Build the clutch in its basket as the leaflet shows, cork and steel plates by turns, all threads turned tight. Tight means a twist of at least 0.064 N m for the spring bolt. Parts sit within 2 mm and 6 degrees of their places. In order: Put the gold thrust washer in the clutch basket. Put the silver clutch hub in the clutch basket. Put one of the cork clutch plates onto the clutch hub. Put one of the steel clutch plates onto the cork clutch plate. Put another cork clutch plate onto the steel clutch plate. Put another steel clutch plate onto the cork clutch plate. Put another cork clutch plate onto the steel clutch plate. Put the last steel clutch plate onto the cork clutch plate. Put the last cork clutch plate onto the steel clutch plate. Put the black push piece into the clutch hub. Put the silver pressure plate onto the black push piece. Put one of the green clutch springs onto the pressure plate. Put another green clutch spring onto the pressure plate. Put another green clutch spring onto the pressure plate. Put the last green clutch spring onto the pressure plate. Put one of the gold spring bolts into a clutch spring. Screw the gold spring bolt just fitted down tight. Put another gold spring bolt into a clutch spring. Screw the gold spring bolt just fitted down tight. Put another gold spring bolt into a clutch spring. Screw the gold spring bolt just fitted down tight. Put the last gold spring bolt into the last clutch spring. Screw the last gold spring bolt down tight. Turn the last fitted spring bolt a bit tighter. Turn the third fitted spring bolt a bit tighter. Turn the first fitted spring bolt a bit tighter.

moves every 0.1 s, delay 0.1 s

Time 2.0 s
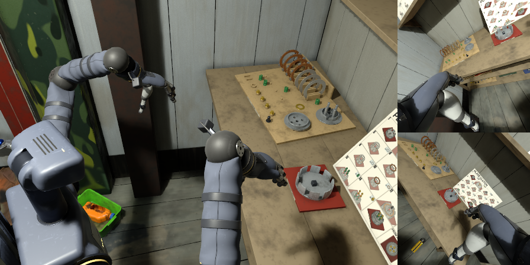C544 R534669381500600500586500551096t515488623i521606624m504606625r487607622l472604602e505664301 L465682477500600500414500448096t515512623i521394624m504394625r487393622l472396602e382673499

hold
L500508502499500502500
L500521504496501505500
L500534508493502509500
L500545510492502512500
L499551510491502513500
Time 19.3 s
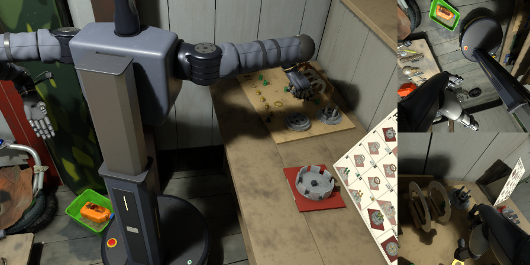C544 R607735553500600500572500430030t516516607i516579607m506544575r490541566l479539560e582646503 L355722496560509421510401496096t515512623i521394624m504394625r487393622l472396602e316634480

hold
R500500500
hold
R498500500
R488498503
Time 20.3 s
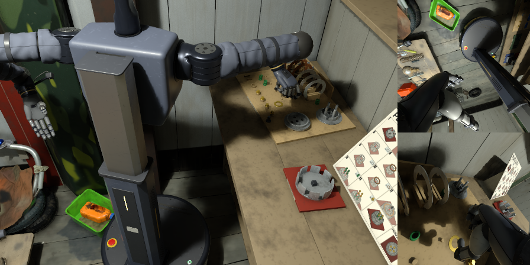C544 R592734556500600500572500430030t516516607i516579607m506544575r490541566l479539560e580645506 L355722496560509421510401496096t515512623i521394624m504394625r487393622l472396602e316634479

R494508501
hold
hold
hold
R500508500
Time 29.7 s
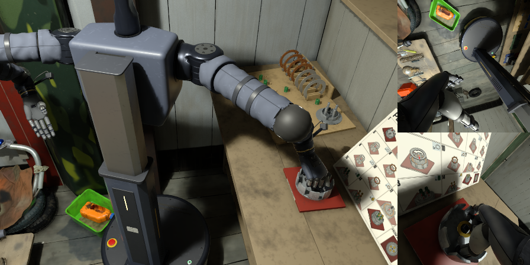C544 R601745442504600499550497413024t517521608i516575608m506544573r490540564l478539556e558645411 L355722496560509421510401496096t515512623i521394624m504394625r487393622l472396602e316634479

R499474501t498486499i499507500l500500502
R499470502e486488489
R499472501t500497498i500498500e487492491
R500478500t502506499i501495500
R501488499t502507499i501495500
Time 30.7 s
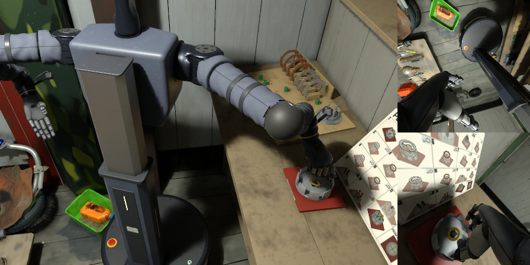C544 R601728442504600500550498413031t516515607i516579608m506544574r490540566l478539559e551638405 L355722496560509421510401496096t515512623i521394624m504394625r487393622l472396602e316634479

Rt501504499
Rt501504500i501495500
Rt501503500i501495500
Ri501495500
Rt500502500i500495500
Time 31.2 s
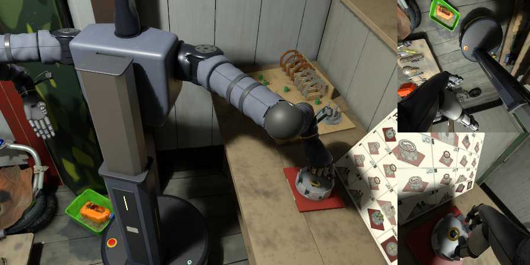C544 R601728442504600500550498413021t517521606i517571608m506544574r490540566l478539559e551638405 L355722496560509421510401496096t515512623i521394624m504394625r487393622l472396602e316634479

Ri500495500
Rt500503500i500495500
Rt501504500i501495500
Rt501504500i501495500
Rt501504500i501495500
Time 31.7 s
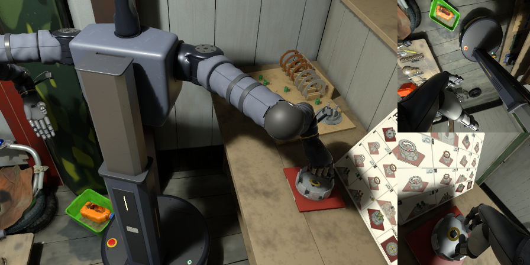C544 R601728442504600500550498413013t517525607i518564608m506544574r490540566l478539559e551638405 L355722496560509421510401496096t515512623i521394624m504394625r487393622l472396602e316634479

Rt500504500i500495500
Rt500504500i500496500
Rt500504500
Rt500504500
Rt500504500
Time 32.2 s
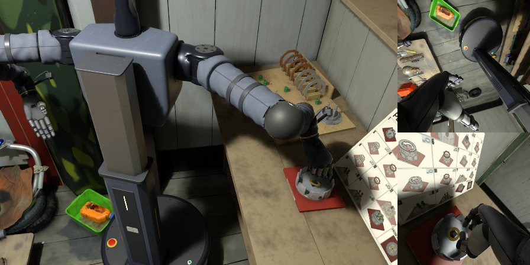C544 R601728442504600500550498413004t518532607i518557608m506543574r490540566l478539559e551638405 L355722496560509421510401496096t515512623i521394624m504394625r487393622l472396602e316634479

Rt500504500
Rt500500499i500499499
Rt500501498i501497498m500500499r500500499l501500499
Rt500502500i500499500m500500501r501500500l501500500
R499501499500499500500t500501500i500499500m500501500r500500499
R499502499500498501500t500503499i500497499m500500497r500500498l500500498
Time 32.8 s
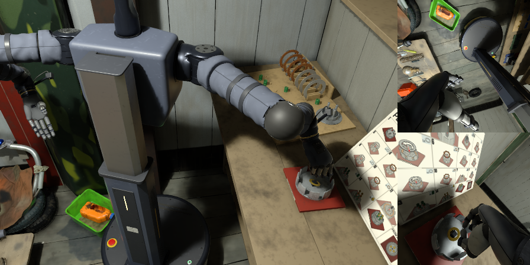C544 R601728442504600500550498413000t518537606i519555608m506543574r490540566l479539559e551638405 L355722496560509421510401496096t515512623i521394624m504394625r487393622l472396602e316634479

R499502499500497501500t500501500i500501500m500500501r499500500l500500501
R499502499500497500500m500500501r500500501
R499502499500497500500
R499501499500497500500
R499501499500497500500
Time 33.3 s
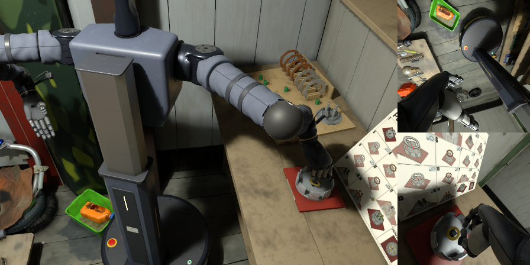C544 R600730441503600500555498416000t518538606i519556608m506544574r490540566l479539560e551637405 L355722496560509421510401496096t515512623i521394624m504394625r487393622l472396602e316634479

R499502499500497501500
R499502498500497501500e500495500
R500502498500497500500e502492502
R500502499500497500500e503492503
R499501499500497500500e503491503
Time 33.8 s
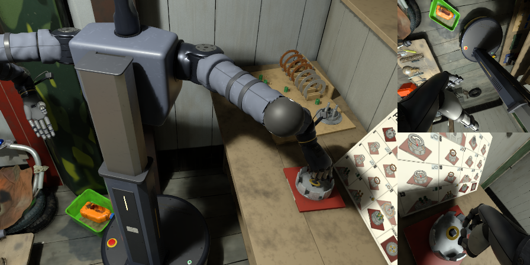C544 R600731440502600500560499420000t518538606i519556608m506544574r490540566l479539560e551634405 L355722496560509421510401496096t515512623i521394624m504394625r487393622l472396602e316634479

R499501499500497500500
R499502499500497501500
R499502498500497501500
R499502498500497500500
R499502499500497500500
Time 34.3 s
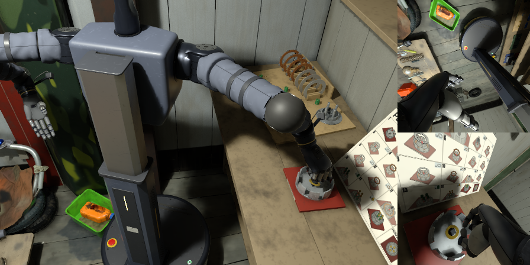C544 R599732440501600500564499423000t518538606i519556608m506544574r490540566l479539560e551632406 L355722496560509421510401496096t515512623i521394624m504394625r487393622l472396602e316634480

R499501499500497500500
R499501499500497500500e500496501
R499502499500497500500e503492503
R499502499500497500500e504492504
R499502499500497501500e504491504
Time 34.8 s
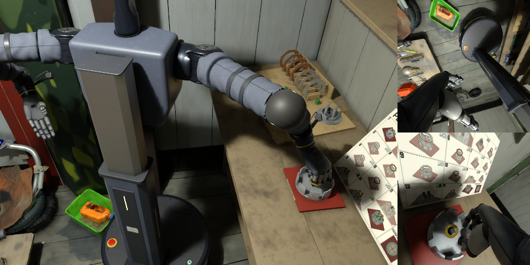C544 R598733439501600500568499427000t518538606i519556608m506544574r490540566l479539560e551630406 L355722496560509421510401496096t515512623i521394624m504394625r487393622l472396602e316634479

R499502499500497501500
R499501499500497500500
R499501498500497500500
R499502498500497501500
R499503499500498501500
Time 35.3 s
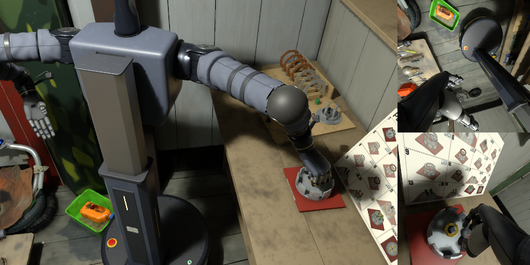C544 R598734438500600500573500432000t518538606i519556608m506544574r490540566l479539560e552627407 L355722496560509421510401496096t515512623i521394624m504394625r487393622l472396602e316634480

R499504499500498500500
R500506499500498500500
R500508500
R500509500
R500508500
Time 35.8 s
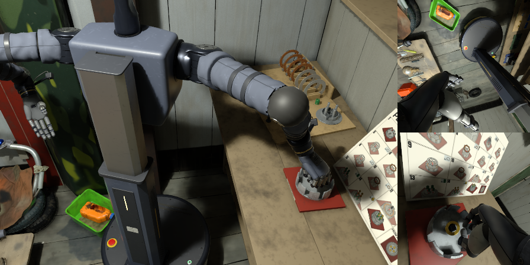C544 R598737438500600500575500433000t518538606i519556608m506544574r490540566l479539560e553629408 L355722496560509421510401496096t515512623i521394624m504394625r487393622l472396602e316634480

R500505500
hold
hold
R500503500
R499507500
R499508499
